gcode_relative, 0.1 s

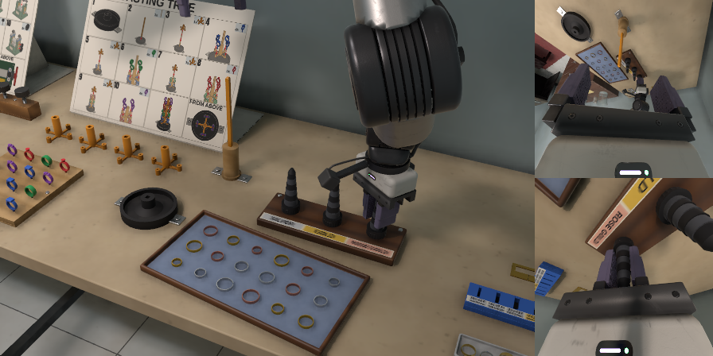R 116 -351 61, 0 0 -100, 65 76 0, 20. L 280 14 320, -20 -18 -96, 67 -74 0, 94. Base. Camera -669 -430 670, 77 27 -57, 34 -94 0

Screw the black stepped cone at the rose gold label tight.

T1 G91 G1 X0.0 Y0.0 Z0.0 A-0.1 B0.0 C-1.7 S0.5
